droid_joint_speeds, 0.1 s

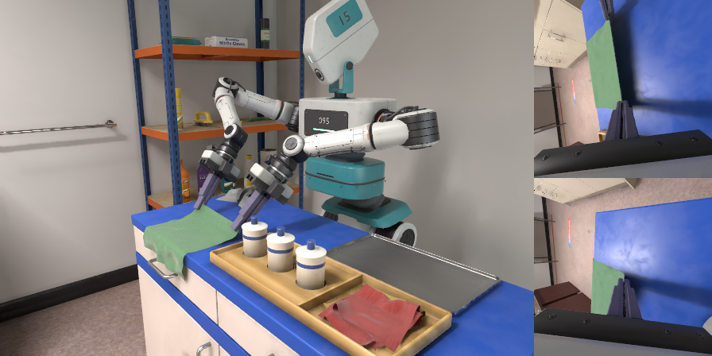R joints 116 27 -126 107 -117 50 3, 582 -103 34, 61 9 -79, -79 2 -61, 2. L joints 100 42 -107 108 -119 51 -17, 588 118 34, 59 -24 -77, -79 3 -61, 2. Torso joints 220. Base. Camera 1114 934 404, -59 -77 -24, -79 61 -1

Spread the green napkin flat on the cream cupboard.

[0.02, 0.08, 0.01, 0.35, -0.20, 0.15, 0.29, 1.00, 0.01, 0.13, 0.03, 0.27, 0.04, 0.13, 0.14, 1.00, 0.000, 0.000, 0.000, 0.00]
